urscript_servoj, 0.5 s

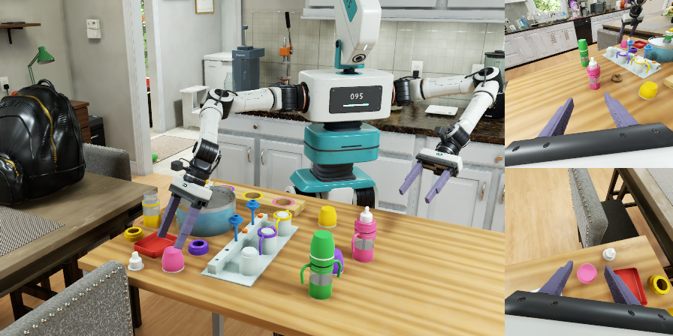R joints 103 64 -123 55 -99 58 61, 540 -709 92, 23 -44 -87, -89 -46 0, 77. L joints 110 41 -130 106 -29 5 -54, 544 27 156, 40 -75 -53, -88 -47 0, 75. Torso joints 400. Base. Camera 1735 -760 715, -92 22 -33, 23 97 0
servoj([1.7903, 1.1199, -2.1523, 0.9686, -1.7355, 1.0085, 1.0641]) # right
rq_move(102) # right
servoj([1.9286, 0.7119, -2.2760, 1.8563, -0.5065, 0.0785, -0.9479]) # left
rq_move(105) # left
set_torso([0.400])
set_base([0.000, 0.000, 0.0000])

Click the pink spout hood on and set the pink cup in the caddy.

servoj([1.6943, 1.0910, -2.1455, 0.9241, -1.7092, 0.9408, 1.0767]) # right
